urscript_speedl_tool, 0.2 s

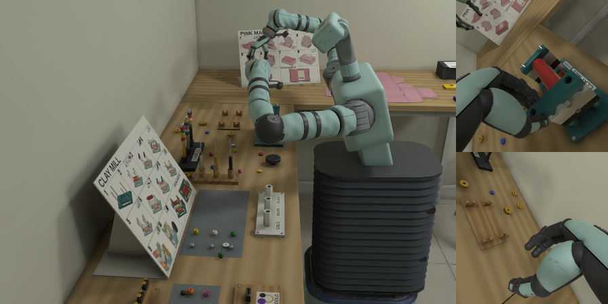R 122 556 2093, 0 100 0, -94 0 -33, 42, tips 13 12 105, 20 67 105, 5 66 106. L 111 636 1703, 0 100 0, -8 0 -100, 12, tips 12 -27 104, 19 -52 105, 6 -52 105. Base. Camera 783, -1 43 90, 100 2 0

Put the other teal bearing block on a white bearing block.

speedl(in_tool([-0.002, -0.001, 0.001, 0.00, 0.00, 0.00]), a=5) # right
rq_move(120) # right
set_thumb([0.000, 0.000, 0.000]) # right
set_index([0.000, 0.000, 0.000]) # right
set_middle([0.000, 0.000, 0.000]) # right
speedl(in_tool([0.014, -0.063, 0.019, 0.01, 0.00, 0.13]), a=5) # left
rq_move(253) # left
set_thumb([0.000, 0.000, 0.000]) # left
set_index([0.000, 0.000, 0.000]) # left
set_middle([0.000, 0.000, 0.000]) # left
set_base([0.000, 0.000, 0.00])
